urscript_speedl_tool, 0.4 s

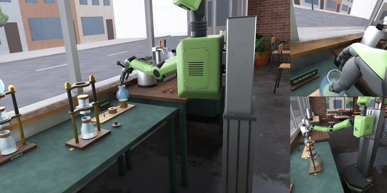R -202 387 1768, -39 91 11, -3 -14 99, 68, tips 15 5 124, 24 88 126, 6 88 125, -10 40 66. Base. Camera 595, -2 28 96, 100 7 0

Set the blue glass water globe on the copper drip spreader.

speedl(in_tool([-0.024, -0.007, 0.056, 0.00, 0.00, 0.00]), a=5)
rq_move(73)
set_thumb([0.000, 0.000, 0.000])
set_index([0.000, 0.000, 0.000])
set_middle([0.000, 0.000, 0.000])
set_ring([0.000, 0.000, 0.000])
set_base([0.000, 0.000, 0.000])
